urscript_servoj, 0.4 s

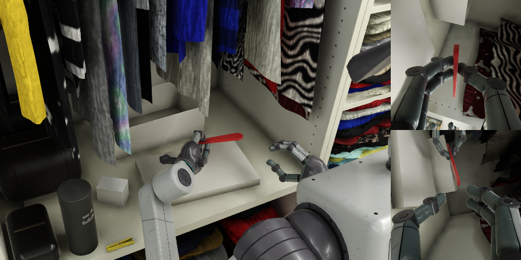R joints -3 29 -35 133 -57 -19 75, 515 -63 137, 89 46 1, 6 -15 99, 32, tips 0 -25 145, 12 24 146, -12 24 146. L joints 23 21 -9 109 -110 43 -34, 655 84 134, 68 -71 -18, 24 -2 97, 0, tips 0 9 145, 12 -9 146, -12 -8 146. Torso joints 119. Camera -199 585 910, 70 -39 -60, -46 -89 4
servoj([-0.0565, 0.5018, -0.6115, 2.3144, -0.9976, -0.3277, 1.3016]) # right
rq_move(191) # right
set_thumb([0.000, -0.025, 0.145]) # right
set_index([0.012, 0.024, 0.146]) # right
set_middle([-0.012, 0.024, 0.146]) # right
servoj([0.4074, 0.3707, -0.1613, 1.9099, -1.9204, 0.7433, -0.6012]) # left
rq_move(255) # left
set_thumb([0.000, 0.009, 0.145]) # left
set_index([0.012, -0.009, 0.146]) # left
set_middle([-0.012, -0.008, 0.146]) # left
set_torso([0.119])

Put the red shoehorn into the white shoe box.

servoj([-0.1261, 0.5065, -0.5832, 2.3792, -1.0210, -0.3602, 1.2920]) # right
set_thumb([0.000, -0.024, 0.145]) # right
set_index([0.012, 0.024, 0.147]) # right
set_middle([-0.012, 0.023, 0.147]) # right
servoj([0.5835, 0.2840, -0.1430, 1.8073, -2.2118, 0.7675, -0.3093]) # left
set_thumb([0.000, -0.013, 0.133]) # left
set_index([0.012, 0.009, 0.138]) # left
set_middle([-0.012, 0.009, 0.138]) # left
